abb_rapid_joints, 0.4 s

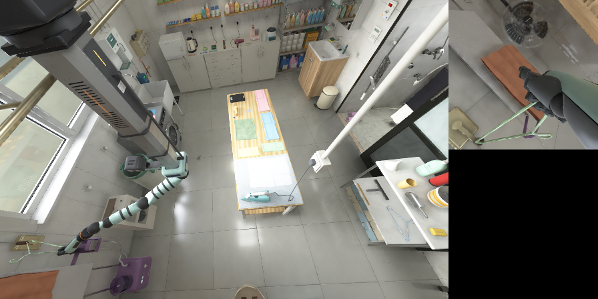R joints -35 80 38 4 -30 -103, 772 484 1303, 99 -8 8, 9 98 -17, 0, tips 58 98 79, 23 55 73, 5 53 77, -12 52 75, -29 49 70. Torso joints 186. Base. Camera -490 548 2382, 9 -53 -84, -99 6 -14
MoveAbsJ [-35.5,80.0,38.0,4.1,-30.0,-102.5], vmax, fine, tool0;
g_MoveTo 0.0;
Set_thumb [58.1,98.4,79.0];
Set_index [22.7,55.0,72.5];
Set_middle [5.0,52.5,76.9];
Set_ring [-12.2,51.8,74.5];
Set_little [-29.2,49.0,69.7];
Set_torso [186.3];
Set_base [0.0,0.0,0.0];

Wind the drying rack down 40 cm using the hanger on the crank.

MoveAbsJ [-31.4,79.7,47.0,-5.2,-45.9,-100.9], vmax, fine, tool0;
Set_thumb [58.4,98.3,79.0];
Set_index [22.6,55.1,72.1];
Set_middle [5.0,52.6,76.8];
Set_ring [-12.1,51.6,75.2];
Set_little [-29.2,49.0,69.6];
Set_base [0.2,-0.1,-0.1];
